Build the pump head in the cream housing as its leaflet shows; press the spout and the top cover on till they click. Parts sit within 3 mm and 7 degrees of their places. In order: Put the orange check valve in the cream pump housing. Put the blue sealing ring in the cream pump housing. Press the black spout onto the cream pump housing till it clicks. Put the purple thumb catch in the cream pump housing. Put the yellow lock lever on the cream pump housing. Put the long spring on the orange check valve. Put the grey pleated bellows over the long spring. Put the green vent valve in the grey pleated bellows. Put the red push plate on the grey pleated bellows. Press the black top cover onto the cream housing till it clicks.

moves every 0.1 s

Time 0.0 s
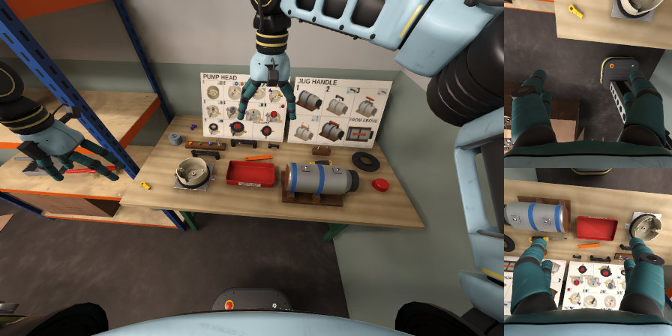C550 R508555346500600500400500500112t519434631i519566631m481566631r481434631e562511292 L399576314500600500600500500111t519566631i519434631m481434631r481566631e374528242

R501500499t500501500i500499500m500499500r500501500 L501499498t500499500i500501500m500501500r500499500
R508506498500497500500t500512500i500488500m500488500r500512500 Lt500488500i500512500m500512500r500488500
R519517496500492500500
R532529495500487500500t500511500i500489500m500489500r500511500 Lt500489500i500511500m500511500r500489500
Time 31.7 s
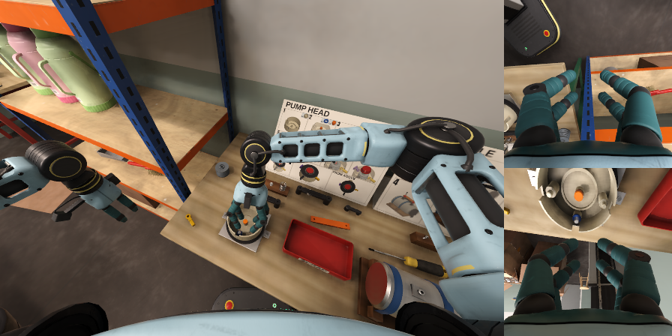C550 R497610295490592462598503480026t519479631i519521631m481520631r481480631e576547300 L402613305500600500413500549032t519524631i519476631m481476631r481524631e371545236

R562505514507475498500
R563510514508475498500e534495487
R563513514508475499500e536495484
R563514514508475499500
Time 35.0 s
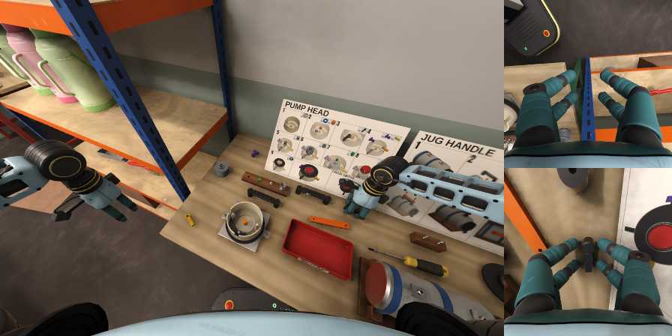C550 R591639318500600500549500587024t519480631i519520631m481520631r481480631e622550257 L402612305500600500413500549032t519524631i519476631m481476631r481524631e370545236

Rt500505500i500496500m500495500r500505500
Rt500505500i500496500m500495500r500505500
Rt500505500i500496500m500495500r500505500
Rt500501500i500499500m500495500r500505500
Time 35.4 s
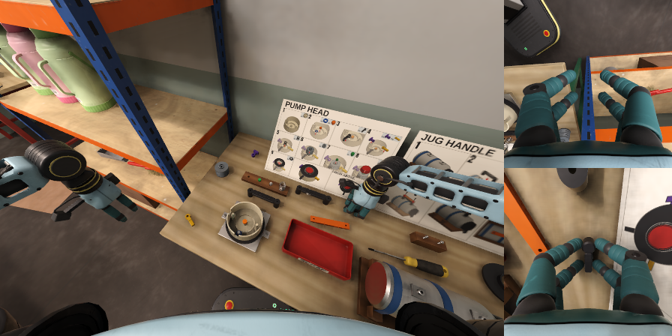C550 R591639318500600500549500587015t519486632i519517631m481514631r481486631e622550257 L402612306500600500413500549032t519524631i519476631m481476631r481524631e370545236

Ri500501500m500495500r500505500
Rt500505498i500494498m500494498r500505498
Rt500513494i500482493m500484492r500516492
Rt500519491i500473487m500474486r500525486
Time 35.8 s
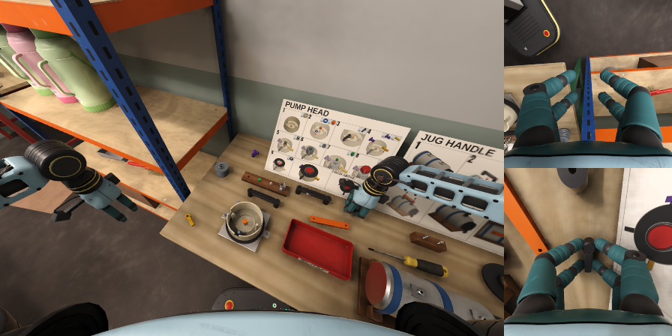C550 R591639318500600500549500587013t519487631i519516631m481512631r481488631e622550257 L402612306500600500413500549032t519524631i519476631m481476631r481524631e370545236

Rt500519491i500471485m500472484r500527484
Rm500473484
hold
hold
R500491499
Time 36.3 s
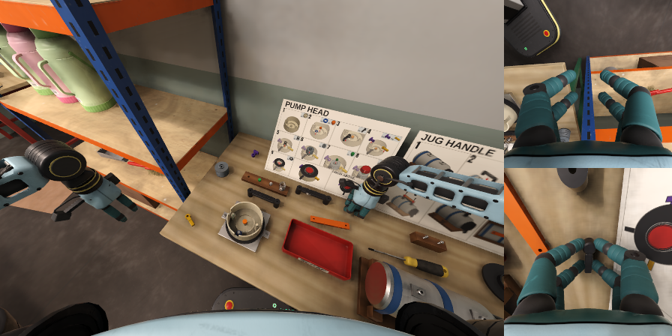C550 R591639318500600500549500587011t519489630i519515631m481511631r481489630e622550257 L402612306500600500413500549032t519524631i519476631m481476631r481524631e370545236

R498481499500501499500
R488469500500507499500e502491498
R475462500500514500500e499489504
R458463500500521500500
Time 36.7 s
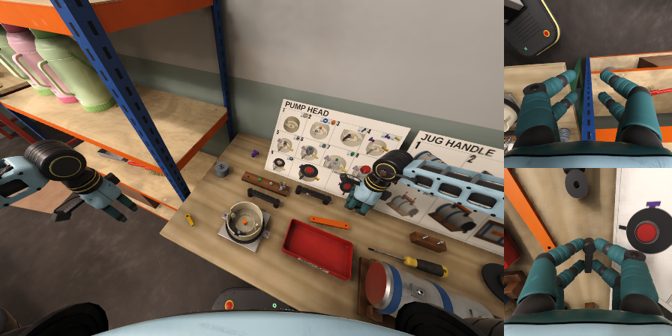C550 R588631319500600500554500584010t519489630i519515631m481511631r481489630e622548256 L402612306500600500413500549032t519524631i519476631m481476631r481524631e370545236

R445470499500524500500
R436479498500525500500
R433486496500526500500
R431491494500526501500
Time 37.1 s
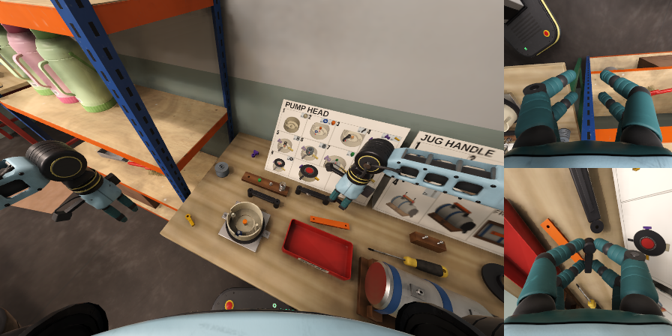C550 R573624319501600500572499570010t519489630i519515631m481511631r481489630e619546264 L402613306500600500413500549032t519524631i519476631m481476631r481524631e370545237

R431494491500526501500e475497542
R430495489500526501500e471496541
R431495487500526501500
R431495485500526501500
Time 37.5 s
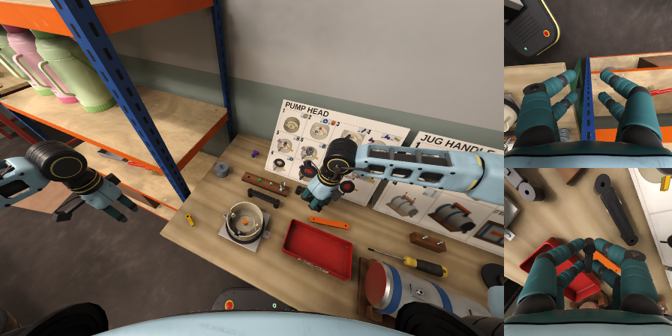C550 R548622316501600500590499544010t519489630i519515631m481511631r481489630e610545277 L402613305500600500413500549032t519524631i519476631m481476631r481524631e370545236

R432494483500526501500
R433494480500527501500
R434494478500527501500t500516493
R434495476500527501500e450501532
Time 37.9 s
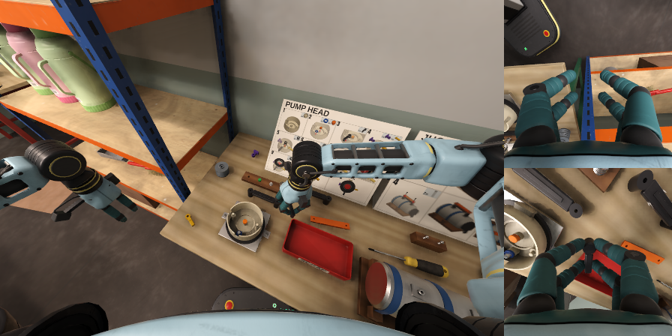C550 R527620311501600500599499516010t519489630i519515631m481511631r481489630e597546289 L402612305500600500413500549032t519524631i519476631m481476631r481524631e371545236

R435495474500526501500
R436495471500526501500
R437496469500526501500
R438500468500526501500
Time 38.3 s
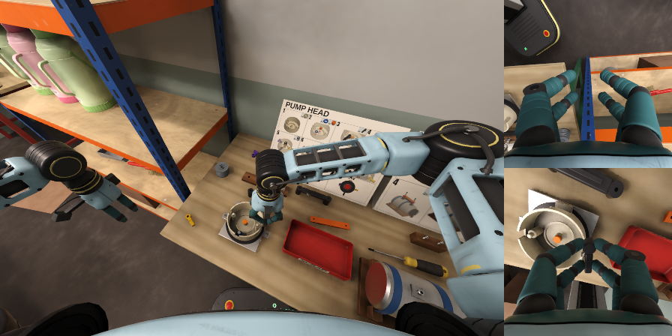C550 R506619303501600500599499488010t519489630i519515631m481511631r481489630e581547298 L402613305500600500413500549032t519524631i519476631m481476631r481524631e371545236

R441504467500526501500m500472483
R450513471500523501500
R462519476500519501500
R478517485501512501500
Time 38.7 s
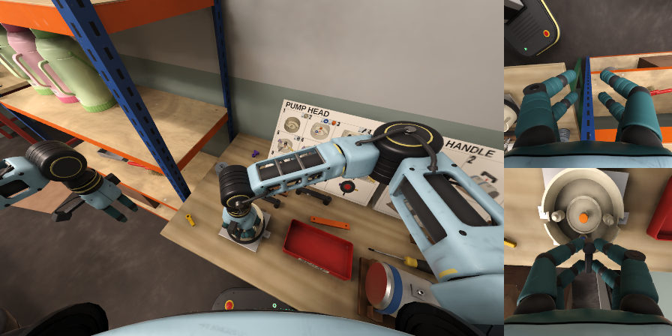C550 R490622294501600499593499463010t519489630i519515631m481511631r481489630e564551302 L402613305500600500413500549032t519524631i519476631m481476631r481524631e371545236

R490511492
hold
hold
hold
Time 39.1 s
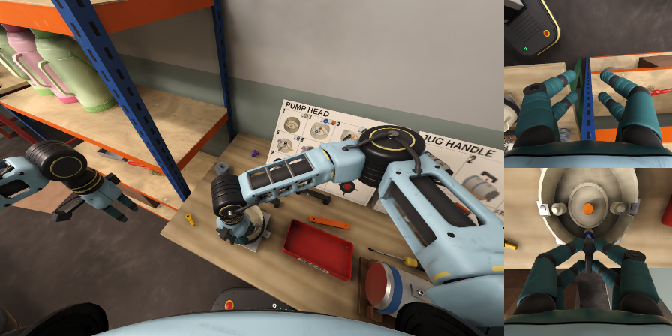C550 R487625292500600500591500458010t519489630i519515631m481511631r481489630e560552302 L402613305500600500413500549032t519524631i519476631m481476631r481524631e371545236

hold
R501502499500498500500
R501505500499496500500
R501507500
R501507500
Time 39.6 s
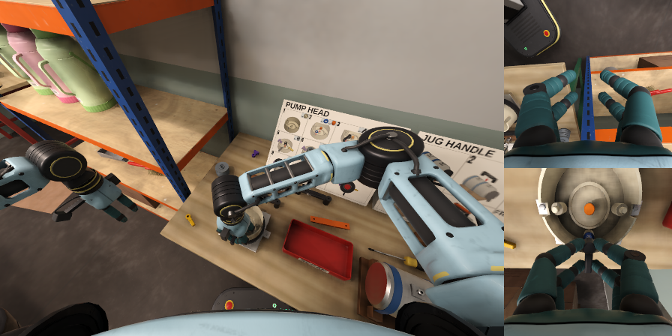C550 R486626292500600499592500461010t519489630i519515631m481511631r481489630e560553302 L402613305500600500413500549032t519524631i519476631m481476631r481524631e371545236

R501507500
R501507499
R501507499
R501507499
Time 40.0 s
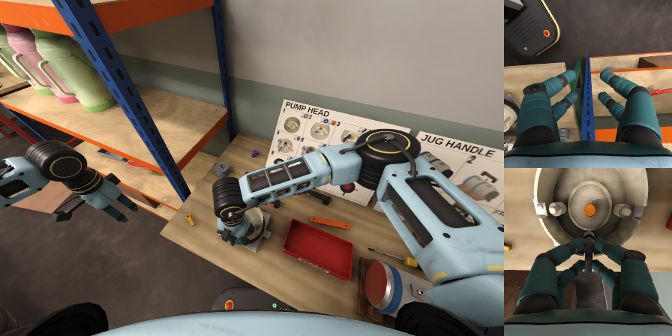C550 R487628292500600499592500461010t519489630i519515631m481511631r481489630e560554301 L402613305500600500413500549032t519524631i519476631m481476631r481524631e371545236

R501507499t499516493i501471484m501472483r501526485
R501506499
R501506499
R501506499
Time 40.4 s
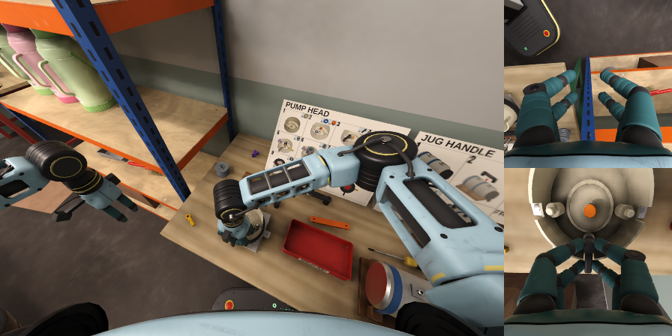C550 R487631292500600499592500461010t518488631i519515631m481511631r481489630e560555301 L402613305500600500413500549032t519524631i519476631m481476631r481524631e371545236

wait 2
R501501499i501472485m501472483r501526485
R501500499
R501499499
hold
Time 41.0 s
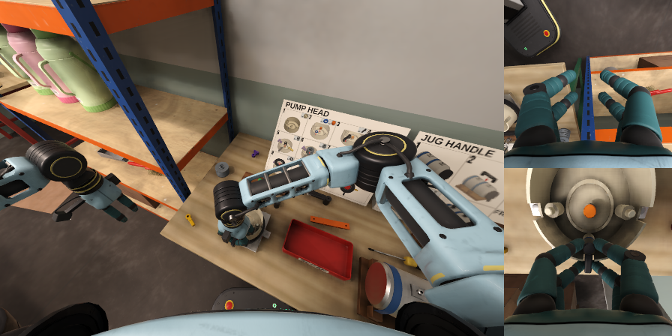C550 R487631292500600499592500461010t518488631i519515630m481511631r481489631e560555301 L402613305500600500413500549032t519524631i519476631m481476631r481524631e371545236

R501499499
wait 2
Rt500508497i500485494m500485493r500514494
Rt500500499i500500499m500501500r500500499
Rt500498500i500502500m500502500r500498500
Rt500498500i500503500m500503500r500498500
Ri500501500
hold
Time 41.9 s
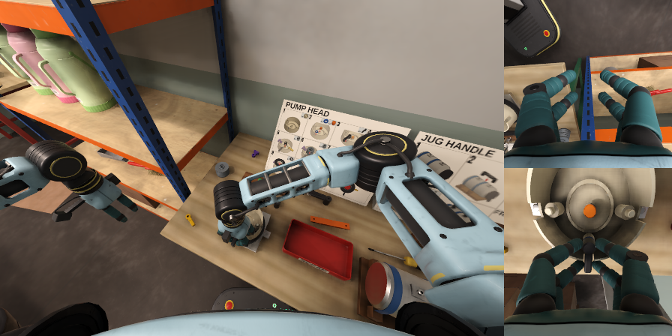C550 R487631292500600499592500461017t519485631i519518631m481514631r481486631e560555301 L402613305500600500413500549032t519524631i519476631m481476631r481524631e371545236

R501499500t500498500i500502500m500502500r500498500
R502498501
R502498502i500501500
Rt500499500i500498500m500502500r500498500
Rt500499500i500498500r500498500
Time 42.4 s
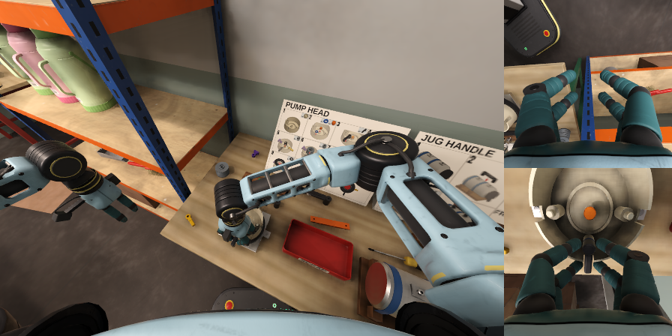C550 R487630293500600499592500461020t519483631i519519631m481516631r481484631e560555301 L402613305500600500413500549032t519524631i519476631m481476631r481524631e371545236

Rt500499500m500502500r500498500
Rt500499500
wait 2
R502485500
R503472502t500494500i500506500m500506500r500494500
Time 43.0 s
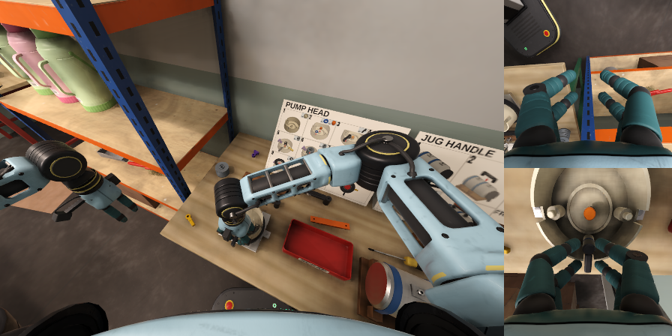C550 R487629293500600499592500461019t519482631i519518631m481518631r481482631e561555301 L402613305500600500413500549032t519524631i519476631m481476631r481524631e371545236

R512463512500503500500t500493500i500508500m500507500r500493500
R522465523500506500500i500507500
R533474535500509500500t500497500r500496500
R539483542499510500500
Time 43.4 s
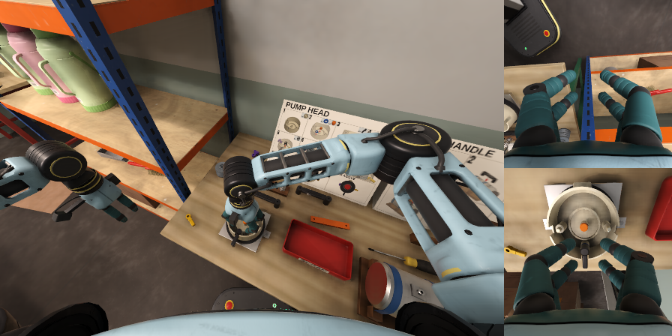C550 R494618301500600499590500456033t519475631i519525631m481525631r481476631e568549301 L402613305500600500413500549032t519524631i519476631m481476631r481524631e371545236

R543492546499511500500
R543497548499511500500
R544499548500511500500
R544500548500511500500
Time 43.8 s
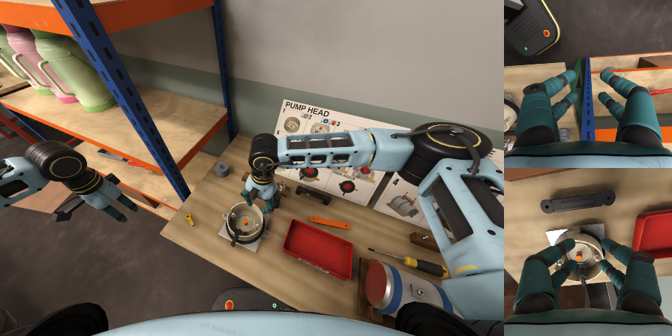C550 R507617316499600498584500445034t519475631i519525631m481525631r481475631e579548298 L402613305500600500413500549032t519524631i519476631m481476631r481524631e371545236

R544500547500511500500e522497492
R542501546500511500500
R538501541500509500500
R532501534501507500500
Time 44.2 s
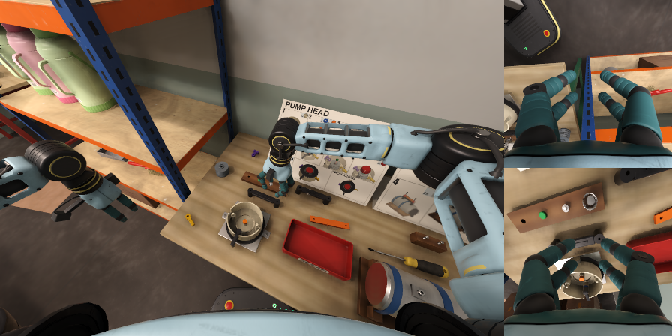C550 R519617330498600497577500436034t519475631i519525631m481525631r481475631e586547296 L402612305500600500413500549032t519524631i519476631m481476631r481524631e371545236

R522500522
R512500511501503500500
hold
hold
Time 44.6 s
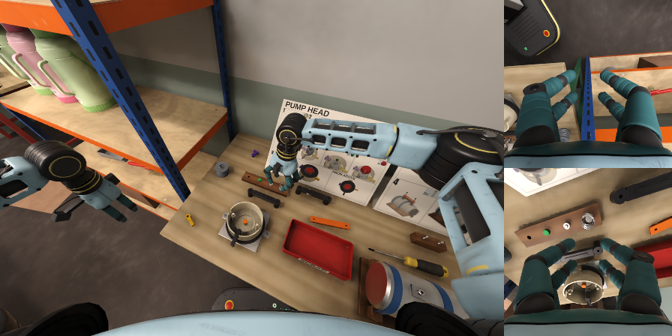C550 R523617334498600498575500434034t519475631i519525631m481525631r481475631e588548295 L402612305500600500413500549032t519524631i519476631m481476631r481524631e371545236

hold
B501500501
B505500510
B513501526
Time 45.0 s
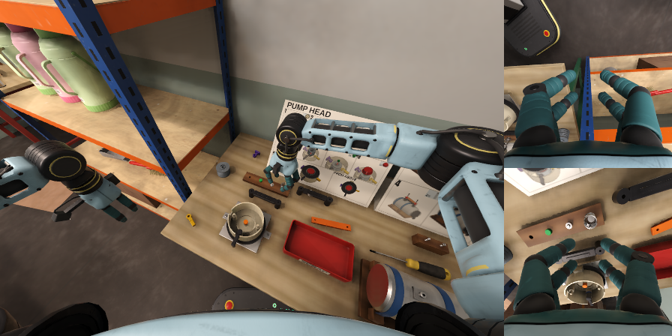C550 R523617335498600498575500434034t519475631i519525631m481525631r481475631e588548294 L402612306500600500413500549032t519524631i519476631m481476631r481524631e370545238

B523502545
B530503558
B534504564
B533504563
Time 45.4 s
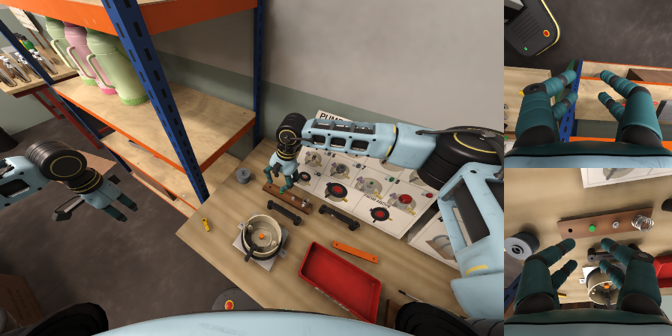C550 R523618334498600498575500434034t519475631i519525631m481525631r481475631e589548291 L402612305500600500413500549032t519524631i519476631m481476631r481524631e371545237

B529503556
B521502542
B512501523
hold
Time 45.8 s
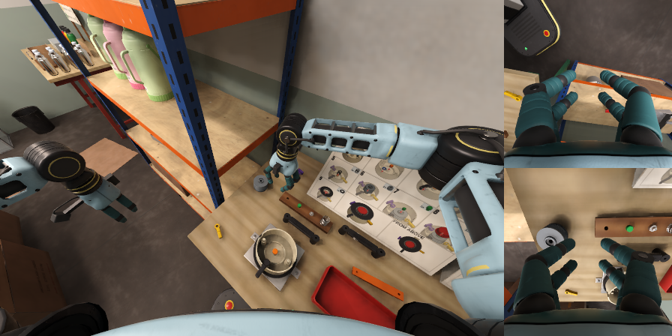C551 R524617334499600498575500434034t519475631i519525631m481525631r481475631e589547293 L402612305500600500413500549032t519524631i519476631m481476631r481524631e371544235

hold
hold
hold
hold
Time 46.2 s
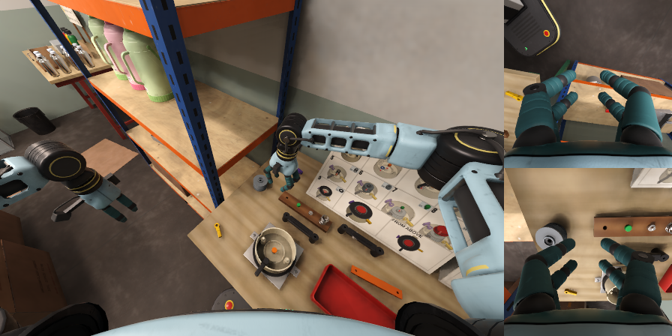C550 R523617334498600498575500434034t519475631i519525631m481525631r481475631e588548295 L402612305500600500413500549032t519524631i519476631m481476631r481524631e370545236

R511505512500503500500
R523510524500506500500
R536516537500509500500
R542520544500510501500
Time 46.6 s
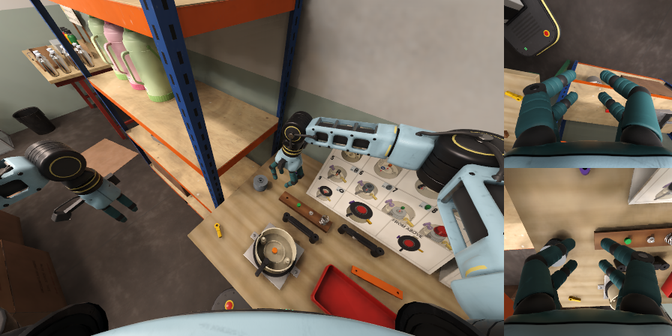C550 R530621342498600498571500429034t519475631i519525631m481525631r481475631e588549295 L402612305500600500413500549032t519524631i519476631m481476631r481524631e371545236

R545522549500511501500
R546522549500511500500
R542520545501510500500
R536516537501508500500
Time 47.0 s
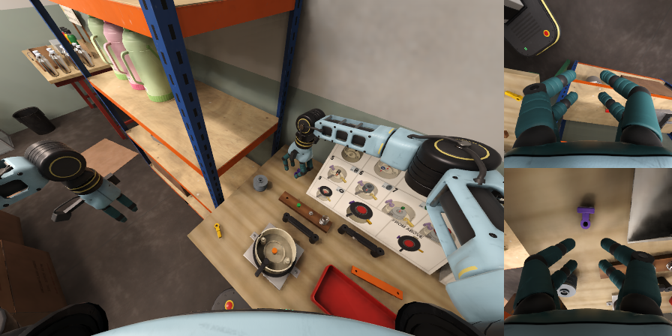C550 R543628357497600497562499422034t519475631i519525631m481525631r481475631e586553295 L402612305500600500413500549032t519524631i519476631m481476631r481524631e371545236

R524511525501506500500
R514505513
hold
hold
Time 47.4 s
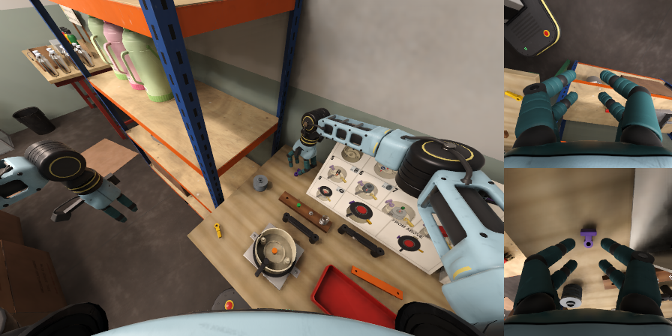C550 R548630361497600497559499419034t519475631i519525631m481525631r481475631e583555296 L402612305500600500413500549032t519524631i519476631m481476631r481524631e371545236

hold
hold
R501511499501500500500
R501522499
R501529499501500499500
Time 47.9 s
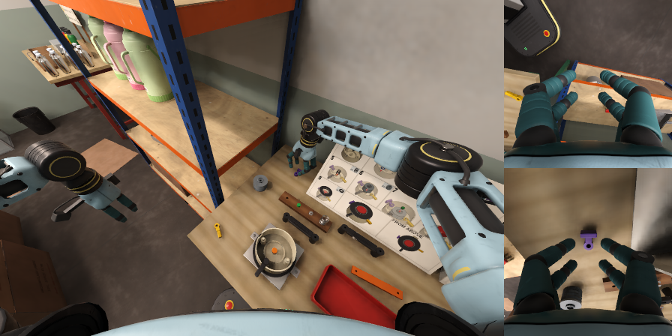C550 R548632362497600498559500419034t519475631i519525631m481525631r481475631e582557296 L402612305500600500413500549032t519524631i519476631m481476631r481524631e371545236

R501527499 L501499499
R501519499
hold
hold
